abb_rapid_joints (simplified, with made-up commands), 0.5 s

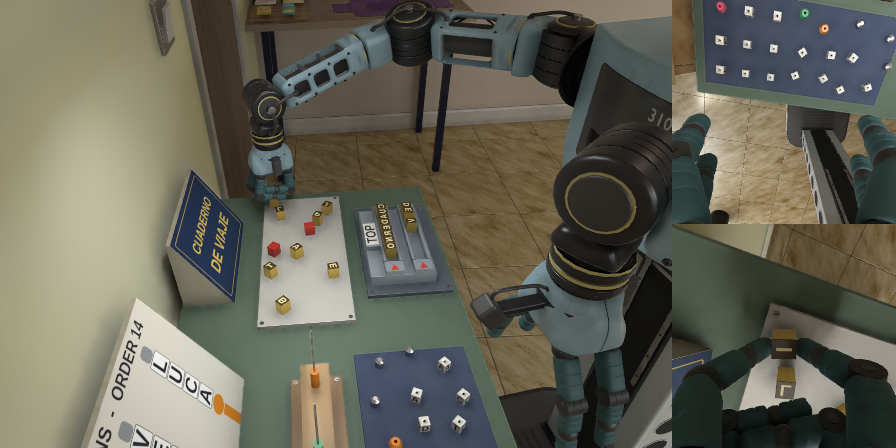R joints 91 48 -110 64 -81 73 3, 567 -380 904, 0 0 -100, -98 -19 0, 15, tips 19 -15 132, 19 16 132, -19 -19 81, -19 12 105. L joints 127 69 -109 128 -70 95 -32, 361 241 1091, 0 0 -100, 0 -100 0, 112, tips 19 66 131, 19 -66 131, -19 -66 131, -19 66 131. Torso joints 724. Base. Camera 607 480 1504, -15 -77 -62, -98 21 -3
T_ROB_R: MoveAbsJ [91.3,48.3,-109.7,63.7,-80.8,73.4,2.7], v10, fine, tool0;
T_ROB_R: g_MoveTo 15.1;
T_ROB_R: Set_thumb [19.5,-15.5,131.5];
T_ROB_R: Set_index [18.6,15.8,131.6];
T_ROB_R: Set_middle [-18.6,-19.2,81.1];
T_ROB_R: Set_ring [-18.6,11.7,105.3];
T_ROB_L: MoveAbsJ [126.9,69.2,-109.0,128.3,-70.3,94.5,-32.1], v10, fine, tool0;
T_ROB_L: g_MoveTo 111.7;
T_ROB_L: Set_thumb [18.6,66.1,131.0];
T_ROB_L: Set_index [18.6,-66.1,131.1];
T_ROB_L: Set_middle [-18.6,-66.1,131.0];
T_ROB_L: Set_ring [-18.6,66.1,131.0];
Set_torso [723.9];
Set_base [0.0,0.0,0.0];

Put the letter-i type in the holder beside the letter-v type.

T_ROB_R: MoveAbsJ [100.7,63.1,-110.3,102.9,-87.7,78.4,35.5], v400, fine, tool0;
T_ROB_R: g_MoveTo 0.1;
T_ROB_R: Set_thumb [19.5,-10.7,129.9];
T_ROB_R: Set_index [18.6,8.0,129.7];
T_ROB_R: Set_middle [-18.6,-21.6,84.7];
T_ROB_R: Set_ring [-18.6,19.7,95.3];
T_ROB_L: MoveAbsJ [126.9,69.1,-109.0,128.2,-70.3,94.5,-32.1], v10, fine, tool0;
